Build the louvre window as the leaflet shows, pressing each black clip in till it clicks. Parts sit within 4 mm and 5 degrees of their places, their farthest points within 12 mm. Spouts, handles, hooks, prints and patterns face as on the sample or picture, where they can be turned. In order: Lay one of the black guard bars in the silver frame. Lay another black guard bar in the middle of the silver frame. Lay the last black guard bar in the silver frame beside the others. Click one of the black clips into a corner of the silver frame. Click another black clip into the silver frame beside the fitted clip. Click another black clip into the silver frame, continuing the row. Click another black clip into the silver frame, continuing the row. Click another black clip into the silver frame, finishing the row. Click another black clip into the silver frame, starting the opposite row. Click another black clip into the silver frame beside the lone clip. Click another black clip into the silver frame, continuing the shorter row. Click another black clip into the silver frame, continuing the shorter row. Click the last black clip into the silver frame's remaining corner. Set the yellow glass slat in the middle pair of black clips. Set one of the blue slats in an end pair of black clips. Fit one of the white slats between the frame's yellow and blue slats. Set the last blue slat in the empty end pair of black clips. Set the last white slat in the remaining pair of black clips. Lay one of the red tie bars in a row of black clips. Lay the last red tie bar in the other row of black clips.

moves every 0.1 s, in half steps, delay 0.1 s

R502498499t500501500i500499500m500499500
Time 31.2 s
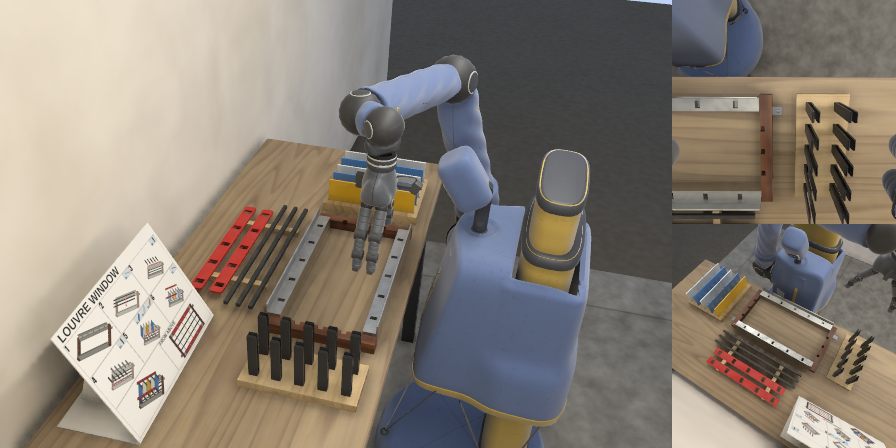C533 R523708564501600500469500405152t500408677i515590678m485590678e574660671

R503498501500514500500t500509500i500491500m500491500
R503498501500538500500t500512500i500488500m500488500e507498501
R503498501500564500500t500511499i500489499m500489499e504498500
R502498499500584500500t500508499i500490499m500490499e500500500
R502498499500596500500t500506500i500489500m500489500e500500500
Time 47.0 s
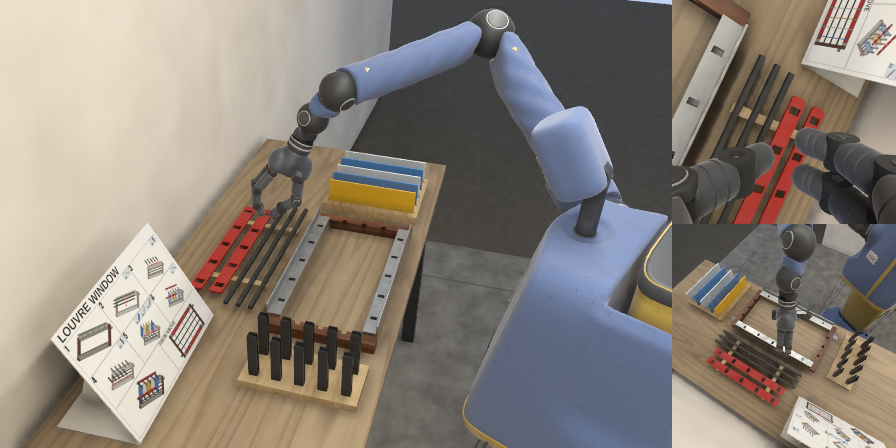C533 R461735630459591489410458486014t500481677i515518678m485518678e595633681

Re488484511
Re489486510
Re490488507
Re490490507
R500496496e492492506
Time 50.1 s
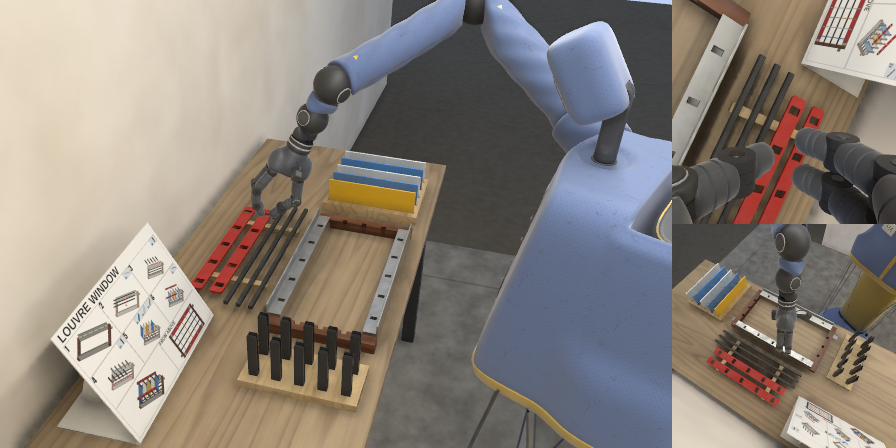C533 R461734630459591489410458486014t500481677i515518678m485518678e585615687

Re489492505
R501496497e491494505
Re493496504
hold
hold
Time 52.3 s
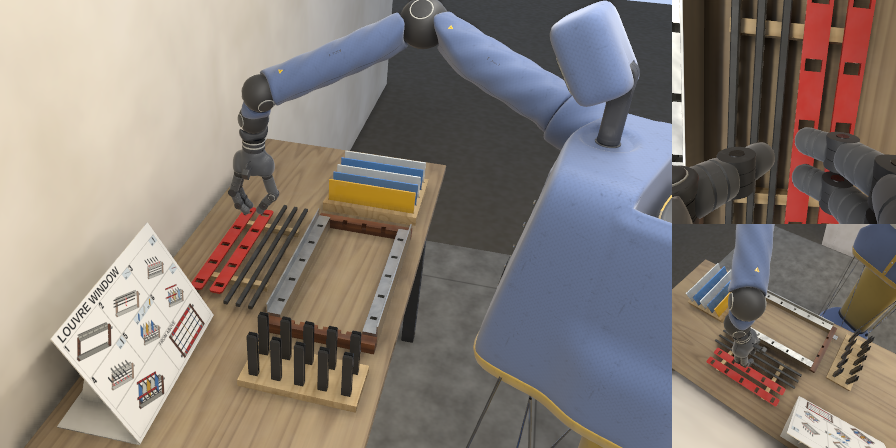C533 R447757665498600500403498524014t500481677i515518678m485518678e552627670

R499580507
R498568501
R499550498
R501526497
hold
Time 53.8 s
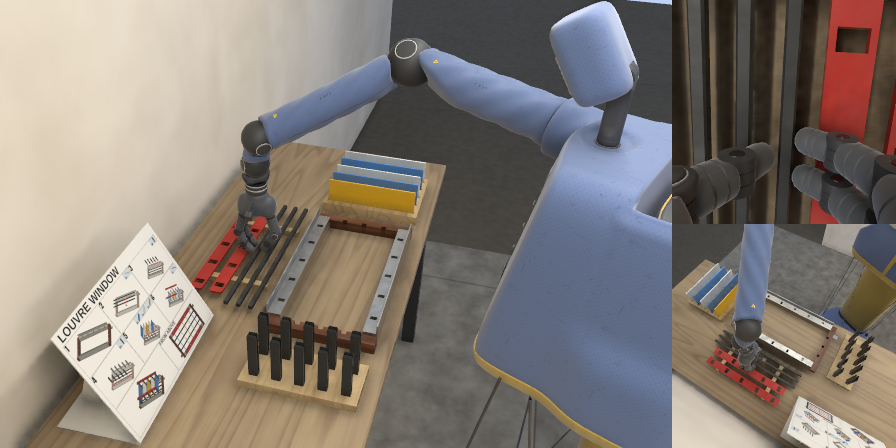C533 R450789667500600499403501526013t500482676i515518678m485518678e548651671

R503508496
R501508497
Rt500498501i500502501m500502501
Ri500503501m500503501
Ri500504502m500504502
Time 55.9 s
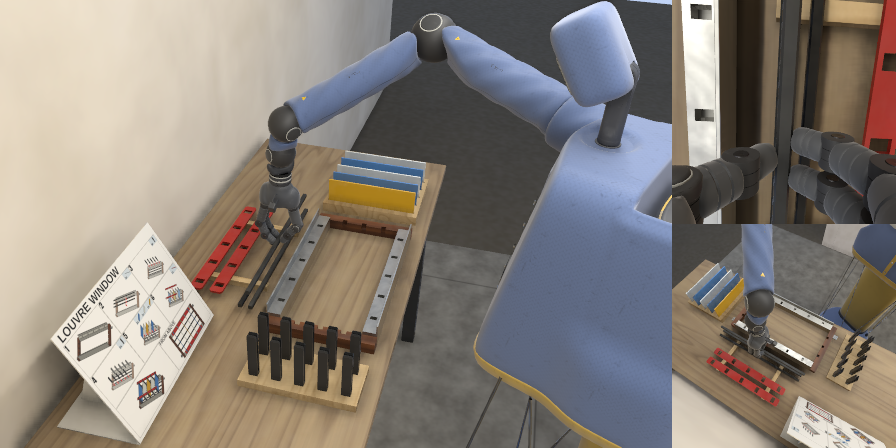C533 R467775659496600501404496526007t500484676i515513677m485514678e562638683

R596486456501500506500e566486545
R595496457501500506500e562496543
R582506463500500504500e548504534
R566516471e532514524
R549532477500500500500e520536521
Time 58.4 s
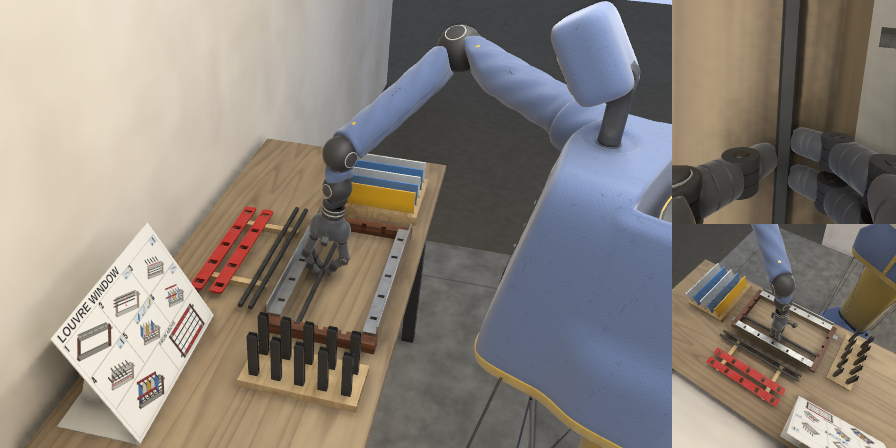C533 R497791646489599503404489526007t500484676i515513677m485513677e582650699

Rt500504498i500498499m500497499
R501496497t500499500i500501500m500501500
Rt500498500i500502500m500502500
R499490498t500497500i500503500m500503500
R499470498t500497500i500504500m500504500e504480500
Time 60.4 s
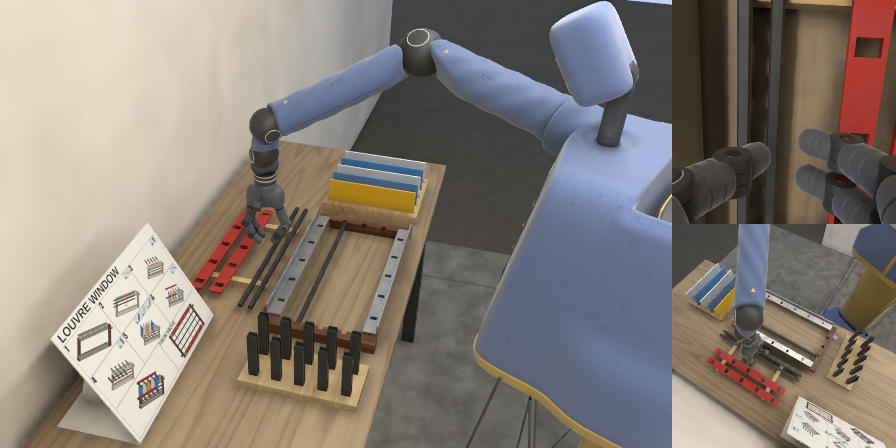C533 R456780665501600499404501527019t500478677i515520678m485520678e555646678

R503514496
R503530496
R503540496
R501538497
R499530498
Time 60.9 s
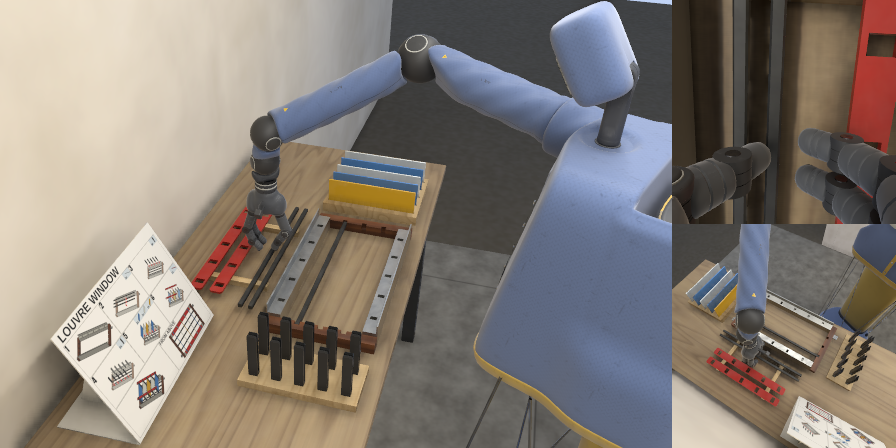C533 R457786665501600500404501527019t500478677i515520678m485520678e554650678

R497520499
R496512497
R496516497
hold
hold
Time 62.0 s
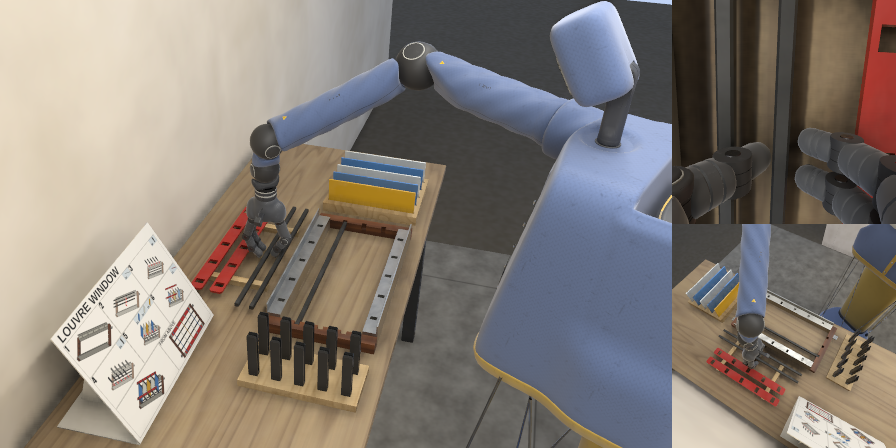C533 R456791665500600500404500527019t500478677i515520678m485520678e553655678

Rt500505500
Rt500499500i500496501m500496501
Ri500496501m500496501
Ri500495500m500499500
Ri500494500
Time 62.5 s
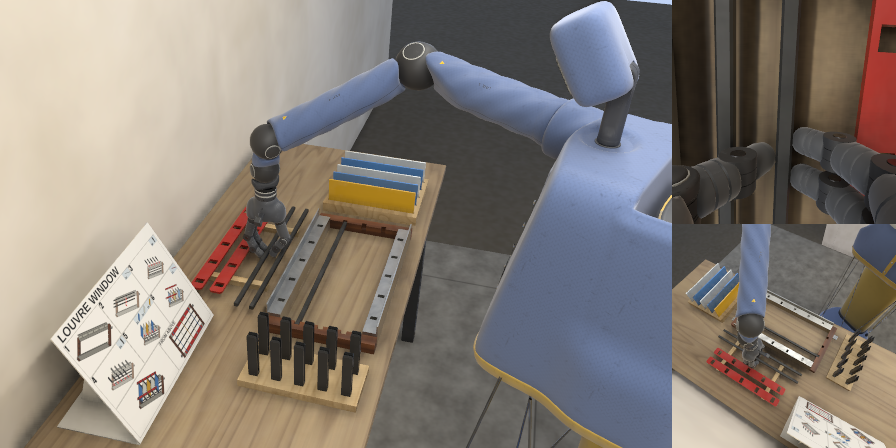C533 R456791665500600500404500527011t500481677i515515679m485515679e553655678

R501496497t500504499i500497499m500497499
Rt500509497i500494497m500492498
Rt500515494i500491495m500489496
R501484497t500515494i500489495m500489496e495492494
R501462497i500489495m500489496
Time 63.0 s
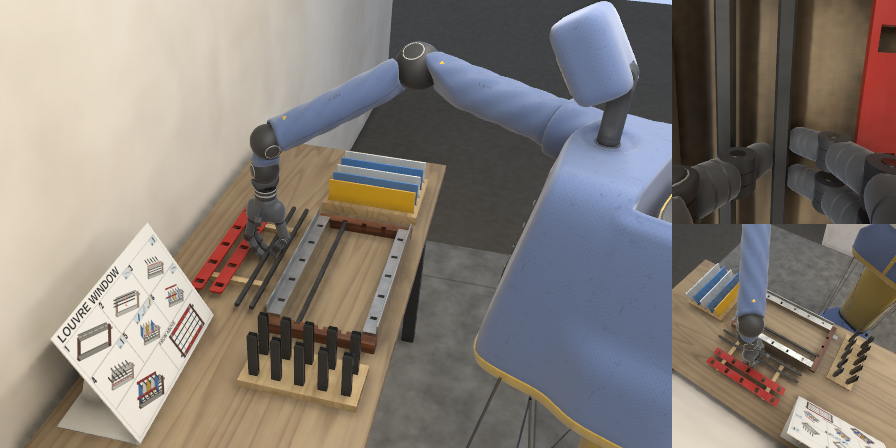C533 R456791665500600500404500527007t500482677i515512678m485512678e553655678

R512434492
R535418485
R559420475e546448533
R582442467e553456538
R596472460e557472541
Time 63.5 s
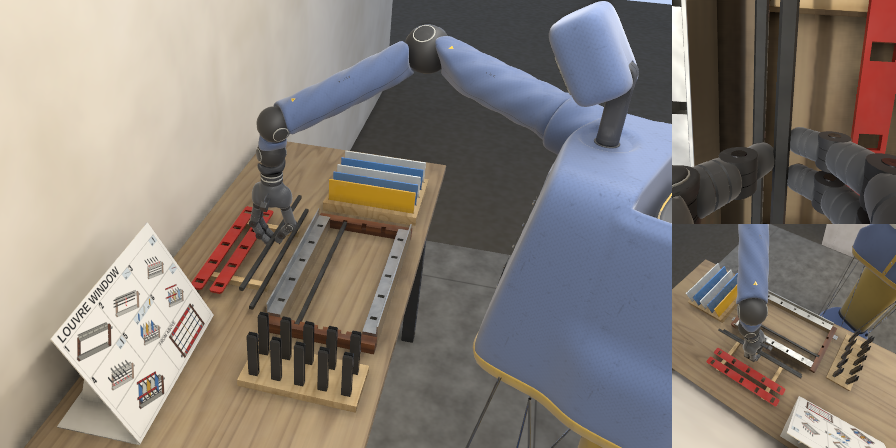C533 R462776663500600500404500527007t500483676i515512678m485512678e560643682

R602496457e557490543
R603510455e555506542
R602518457e551514539
R600520458e546512533
R598522459e545514531
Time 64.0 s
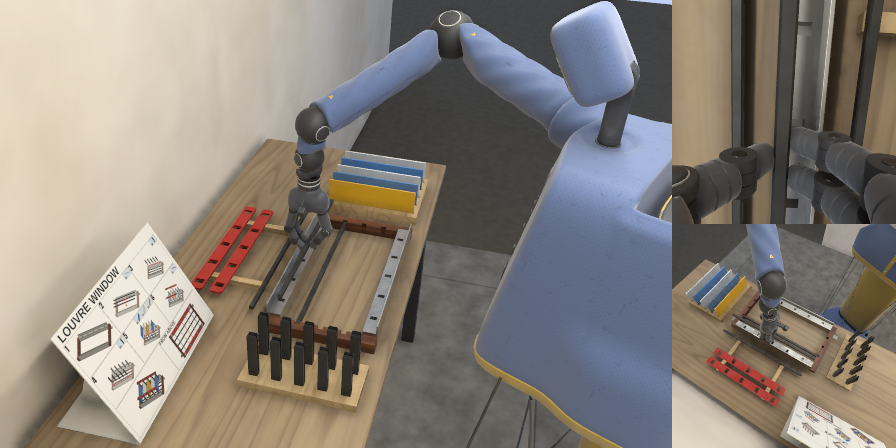C533 R488775652499600500404499527007t500483676i515512678m485512678e576639693

R588522462e538514526
R575522467e528518520
R553522476e519520515
R532526484e510524511
R516522492e506522508
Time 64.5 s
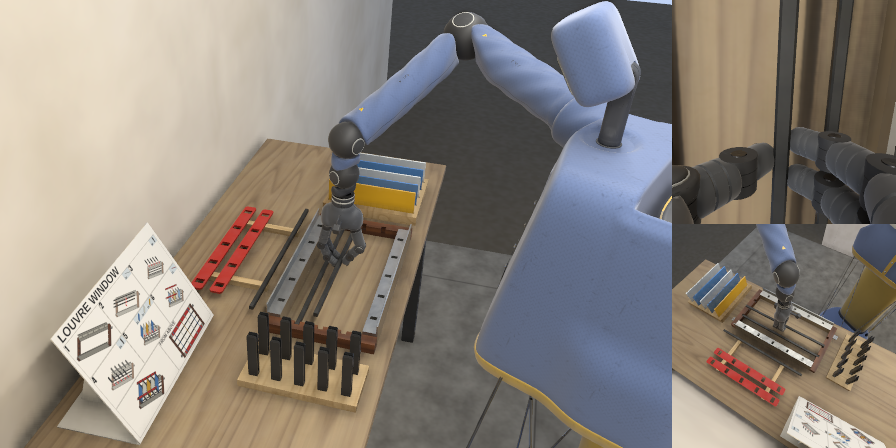C533 R509782643500600500404500527007t500483676i515512678m485512678e585643699

R507512496e501510502
Rm500488495e500502500
R501494497
hold
hold
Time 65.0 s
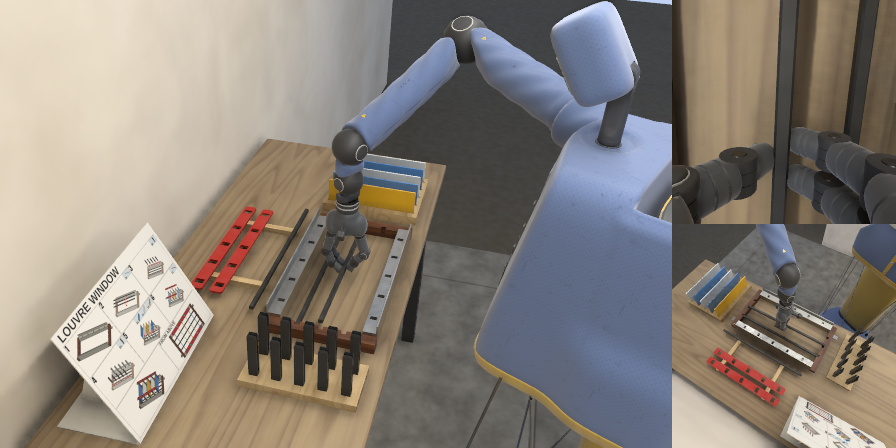C533 R511785643500600500404500527007t500483676i515512678m485512678e585644700

hold
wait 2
R499504498504500503500
R497512499506500504500
R499518498506500504500
R498516496
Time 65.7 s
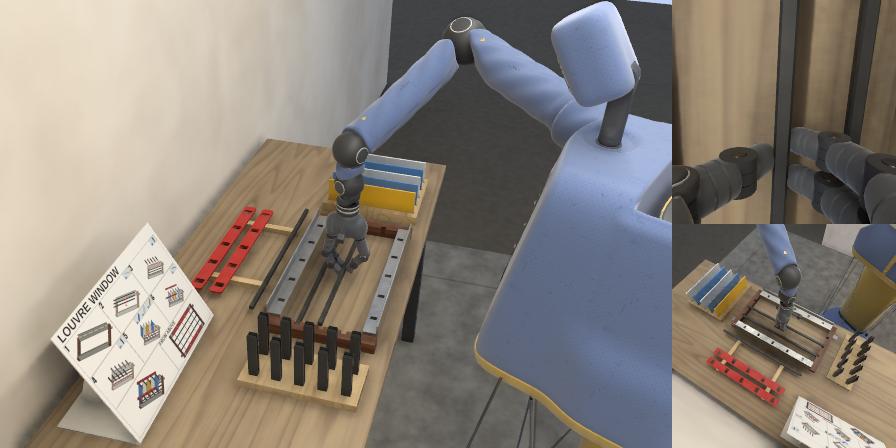C533 R511787643499600502404499527007t500483676i515512678m485512678e584645699

R501516497
R501514497
R501510497
R498506496
R499502498
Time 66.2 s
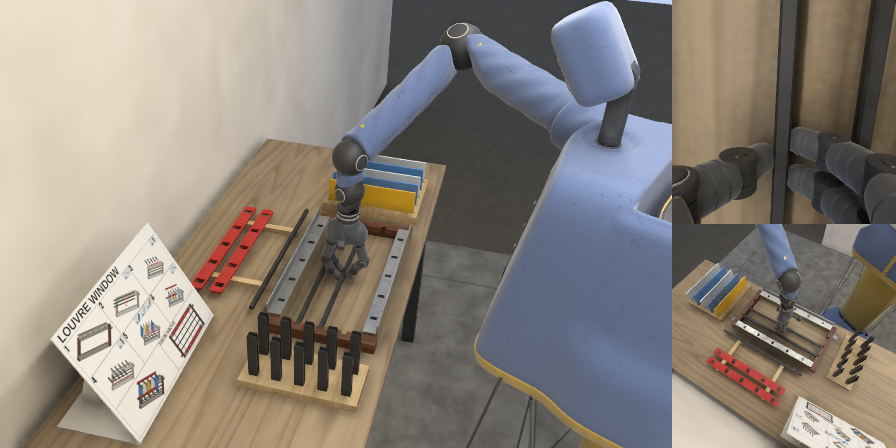C533 R511792643498600503404498527007t500483676i515512678m485512678e583649699

hold
R501500497
hold
Rt500510496i500492497m500491496
Rt500504499i500497499m500497499
R501498497t500499500i500501500m500501500
R501496497t500498500i500502500m500502500
R501492497t500497500i500503500m500503500
R499474498t500496500i500504500m500504500
R496452500t500496500i500506500m500506500e506470499
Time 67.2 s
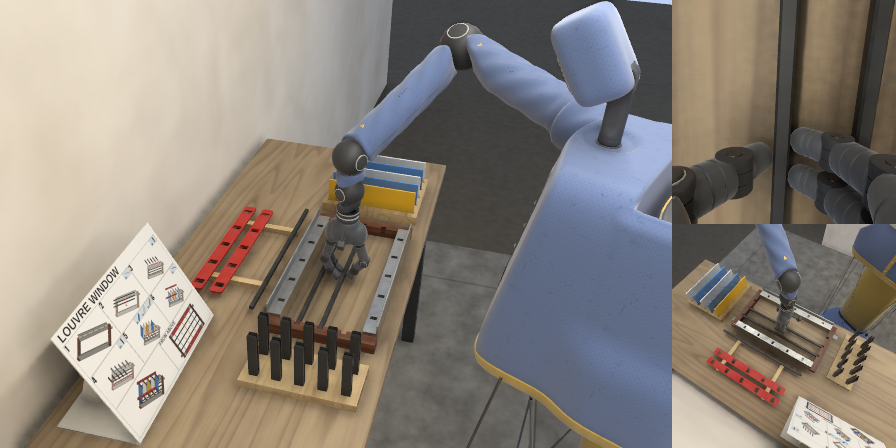C533 R511791643498600503404498527013t500479677i515514678m485515678e583649699

R477432507t500499500e501456493
R453426517499500498500t500501500e494452488
R426440526497500490500i500502500
R410458534495500485500m500501500
R400478537494500483500
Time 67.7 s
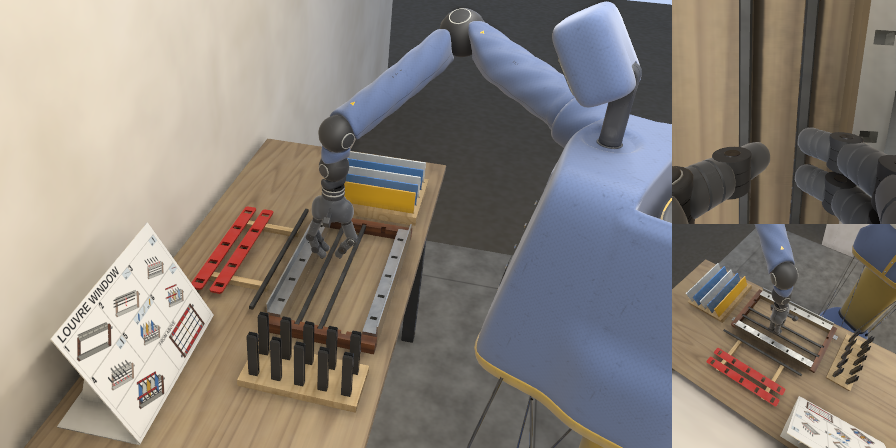C533 R499776648502600501404502526020t500478677i515520678m485520678e581639696

R399490540494500483500e417508443
R399498540495500485500e404514430
R401500539496500484500e402522422
R408506535498500487500e405532418
R419510530498500492500e413540421
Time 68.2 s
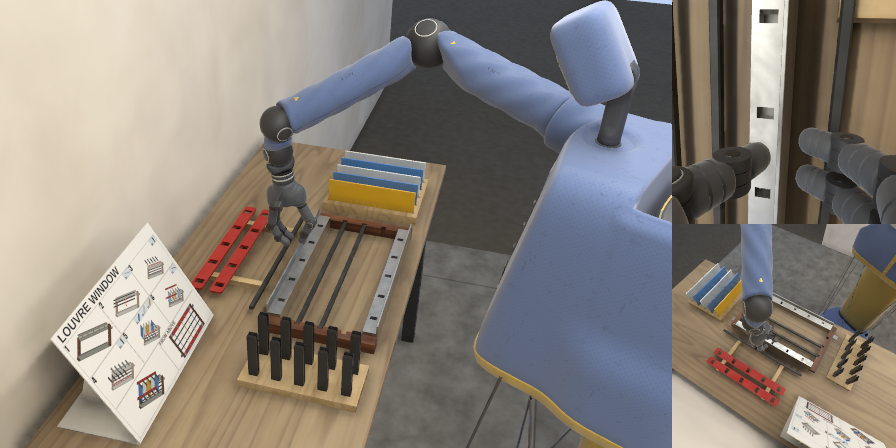C533 R473775659518598495405518526020t500478677i515521678m485521678e559641681

R446520521500500496500e440540443
R471528510e466536468
R493520504
hold
hold
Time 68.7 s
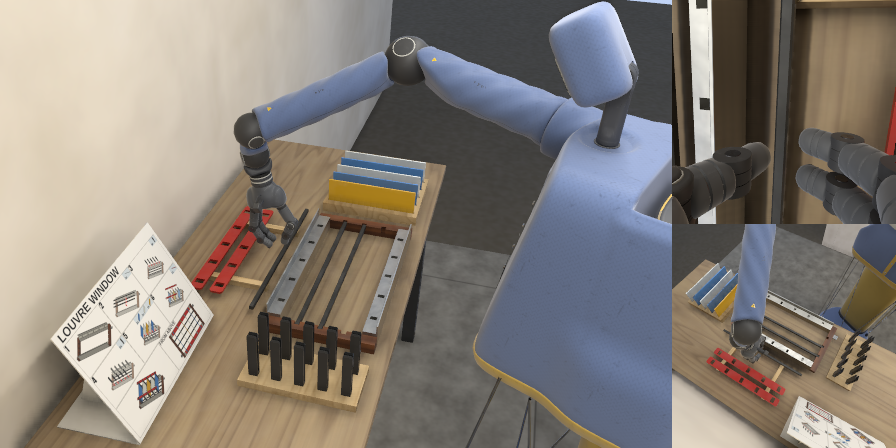C533 R463780664521598494406522526020t500478677i515521678m485521678e546648669

hold
hold
R503512496501500497500
R509528495499500494500
R510538493
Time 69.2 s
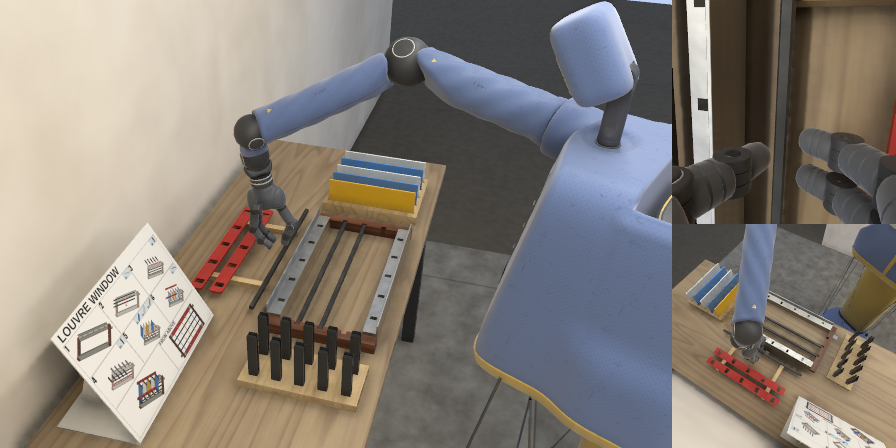C533 R463781663521598494406522526020t500478677i515521678m485521678e546649669

R509536495
R510530497
R509520495
R504510496
R503506496
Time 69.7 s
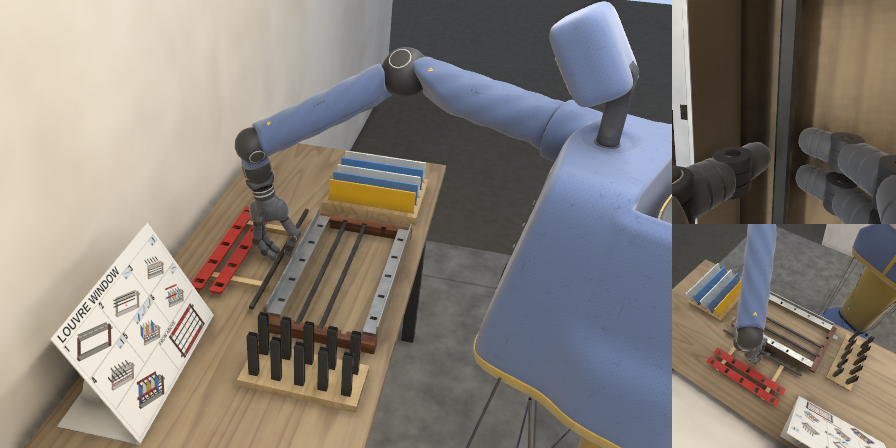C533 R466790663523597493406524526020t500478677i515521678m485521678e545655668

hold
R501500497
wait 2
Rt500504500i500496500m500496500
Rt500505500i500495500m500495500
Rt500505500i500495500m500495500
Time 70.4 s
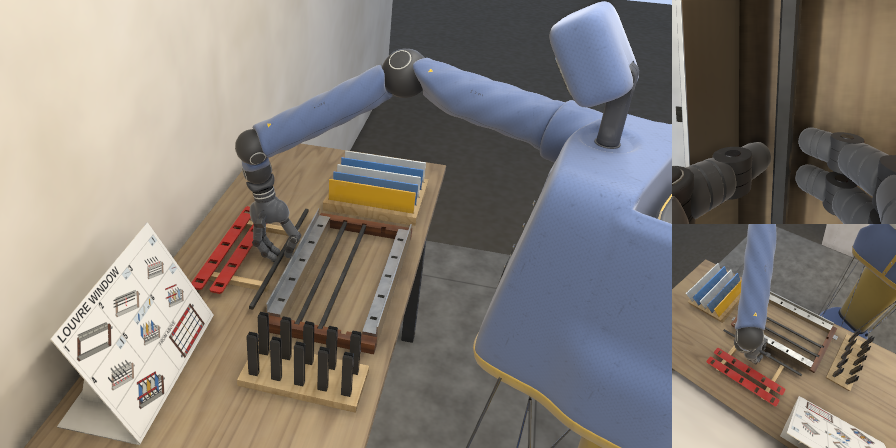C533 R466791663523597494406524526018t500479677i515520678m485520678e545656669

Rt500502500i500495500m500495500
Rt500500499i500495500m500495500
Rt500502499i500499499m500499499
Rt500508497i500496498m500496498
Rt500514495i500493497m500493497
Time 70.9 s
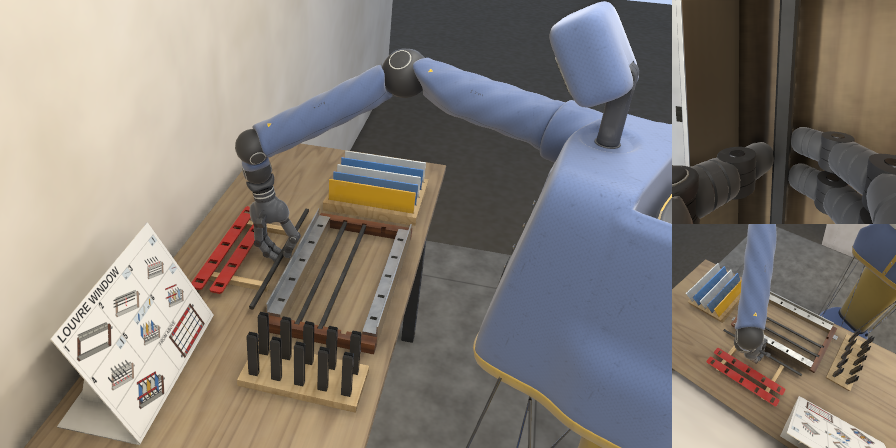C533 R466791663523597494406524526011t500481677i515514678m485514679e545656669

R501494497t500516494i500490496m500489496
R497476499i500489496
R495452498t500512495i500488495m500488495e495476491
R505426493m500487495e508452503
R528412484e522444518
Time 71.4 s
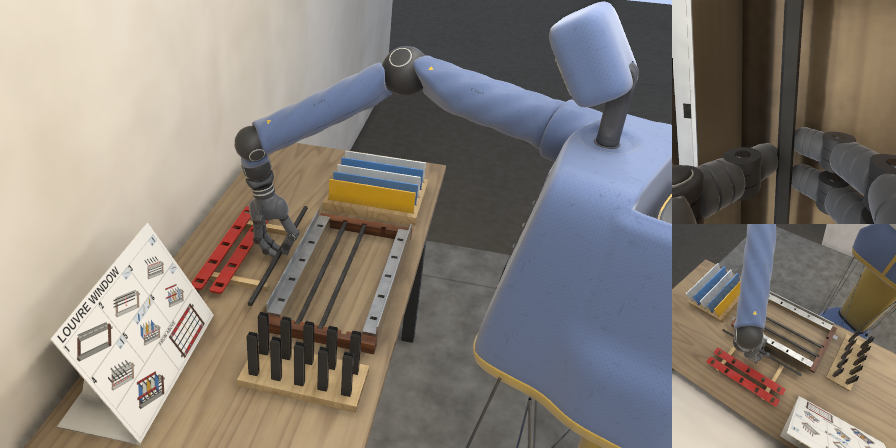C533 R465787663523597494406524526007t500486676i515515678m485515678e545653669

R559428475501500502500e553444547
R586458466501500506500e572464567
R600484463502500508500e582478573
R601498460502500508500e579492568
R600508458501500506500e573504560
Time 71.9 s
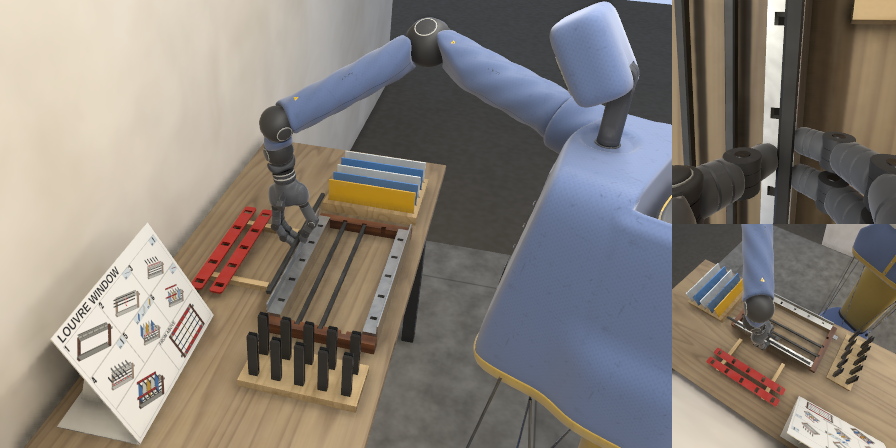C533 R481773656519598495405519526007t500486676i515515678m485515678e561640682

R598514459500502504500e567510553
R599514461500502504500e565510548
R599514461501500506500e566508545
R594516464501500506500e561514541
R586516466501500506500e553514534
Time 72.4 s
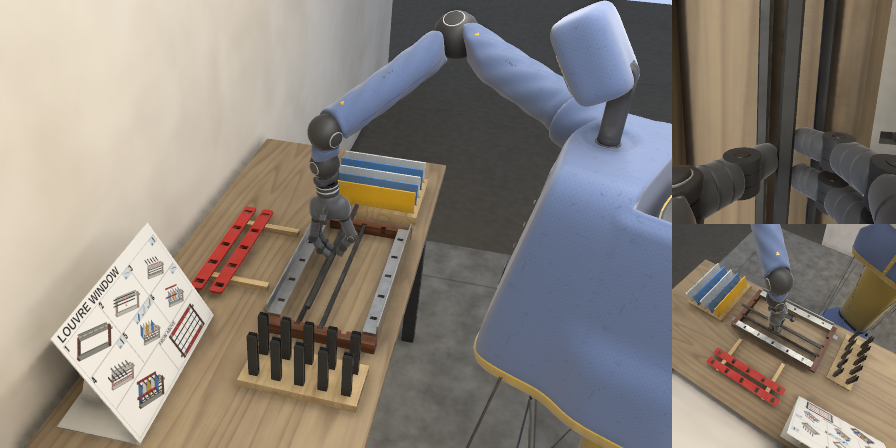C533 R504777647513599497405513527007t500486676i515515678m485515678e580640696

R572516470500500504500e543516528
R561518474e530516519
R540522482
R522524491
R509516495
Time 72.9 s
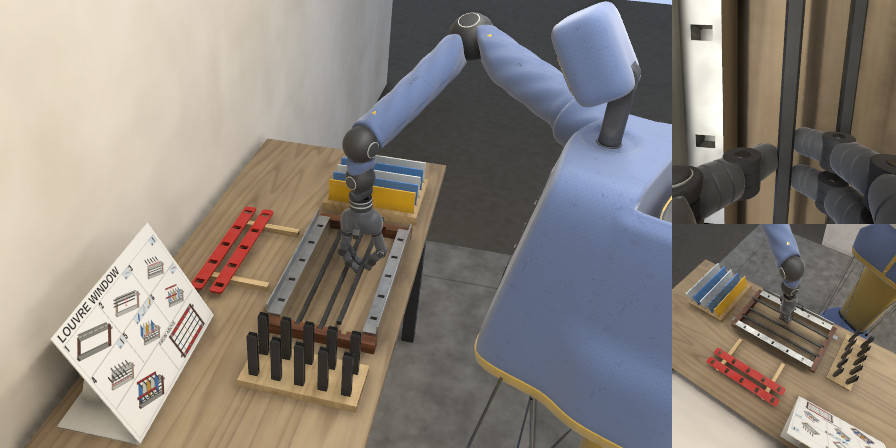C533 R524783639508600498404508527007t500485676i515515678m485515678e589643702

hold
hold
hold
R503504496499498498500
R504512496
R504516496
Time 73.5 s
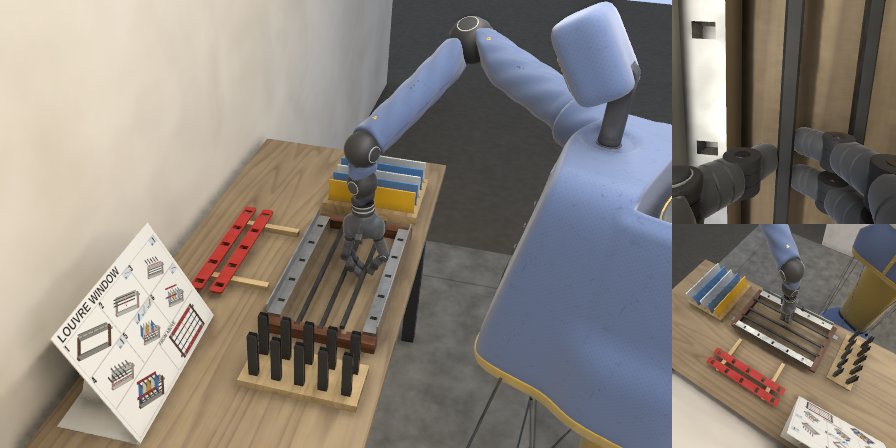C533 R525786639509600497404509526007t500486676i515515678m485515678e589646702

R502514495
R500514496
R501514497
R501512497t500511496i500487494m500487494
R501508497
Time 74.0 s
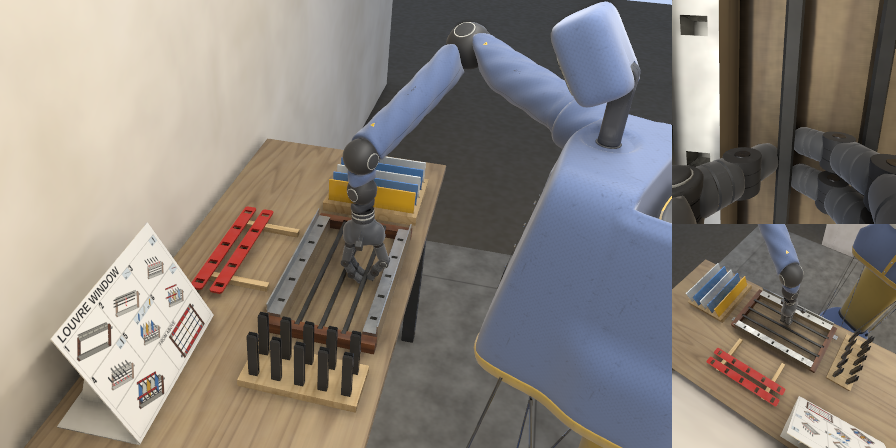C533 R526790639509600497404510526007t500486676i515515678m485515678e588649702

R501504497
hold
hold
Rt500506498i500494498m500494498
R501498497t500499500i500499500m500499500
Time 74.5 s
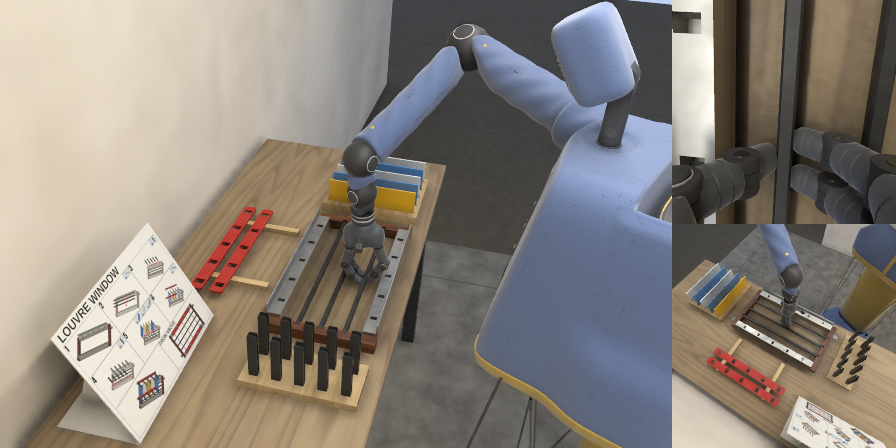C533 R526792639509600497404510526007t500485676i515514678m485514678e587650702

R501496497t500498500i500501500m500501500
R501492497t500497500i500503500m500502500
R497474495t500497500i500504500m500504500e502482499
R491454487t500493500i500508500m500508500e497468495
R471442461t500490500i500510500m500510500e476464483
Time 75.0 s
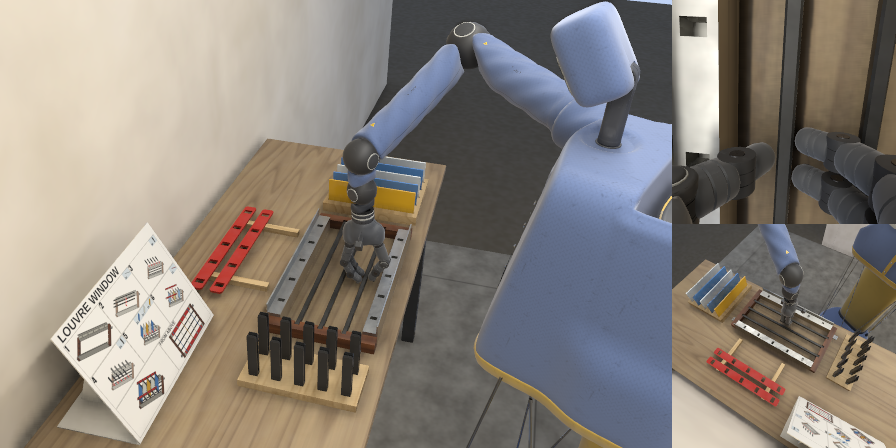C533 R525789638509600497404510526015t500481676i515519678m485518678e588649702

R453442439500496500500e450472467
R450454438500484500500t500495500e446474465
R459468449501470502500
R464476455499462503500
R461474450499462503500
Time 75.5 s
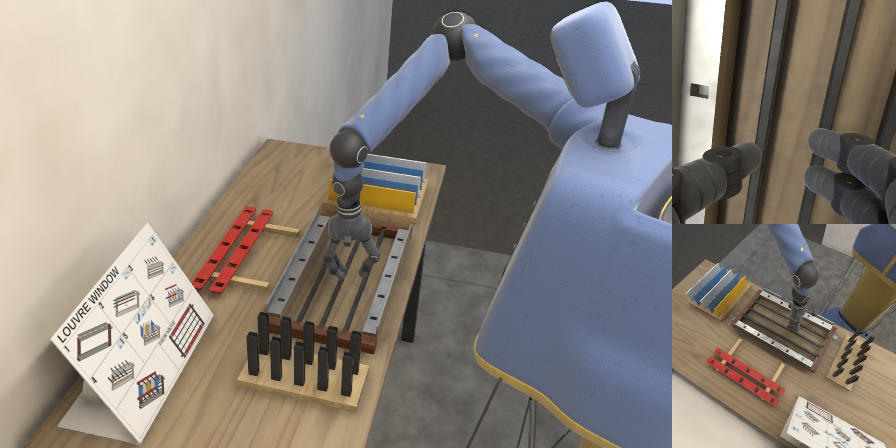C533 R515778626508600498401509511034t500471677i515527678m485527678e577641694

R454472440499462503500e447480457
R448470432499462503500e444474452
R442468426499462503500e441476445
R438466422499462503500e442476442
R434464419499462503500e438480435
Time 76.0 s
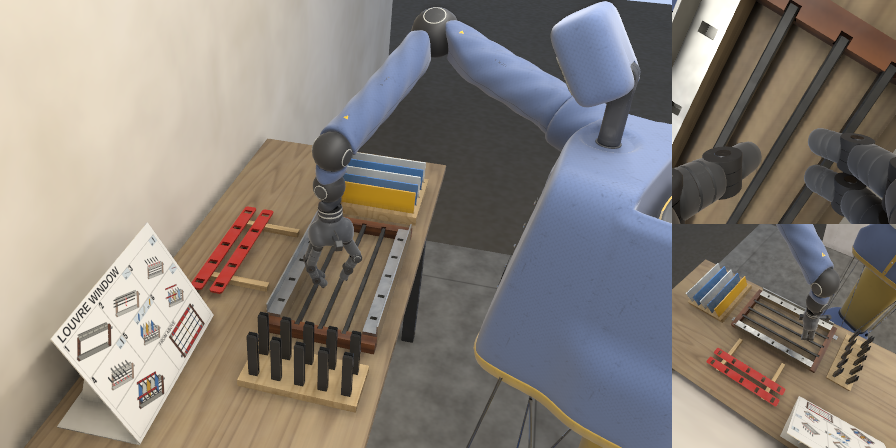C533 R503771612507600500402506480034t500471677i515528678m485527678e562634682

R434466419499460503500e442476435
R435466421499460503500e446476433
R435466421500462504500e450476431
R440468421497462504500e452482432
R442470426497462504500e458482434
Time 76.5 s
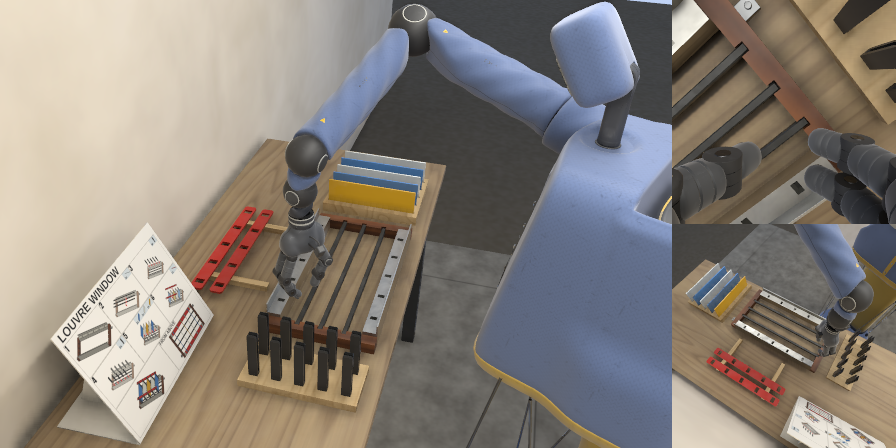C533 R484762590504600501417504444034t500471677i515528678m485527678e546628663

R447472435499462503500
R454476440500462504500
R462480447499462503500
R465482453499464503500
R459482449499476503500e475490450
